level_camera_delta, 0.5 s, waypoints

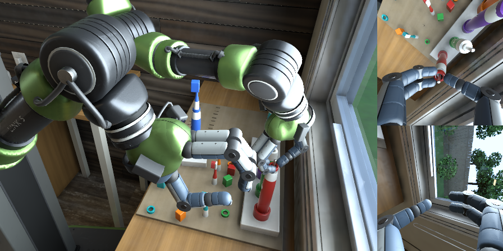R 68 282 242, 88 42 -20, 42 -90 -5, 29, tips 0 -24 129, 12 23 131, -12 23 131. L 183 432 436, -7 100 -3, 93 8 35, 11, tips 0 15 129, 12 -13 131, -12 -14 131. Base. Camera 623, 1 60 80, 100 -1 0

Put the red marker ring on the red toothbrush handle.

R500500500500500500501t500500500i500500500m500500500 L500507500500500500489t500499500i500503499m500504498 B500500500
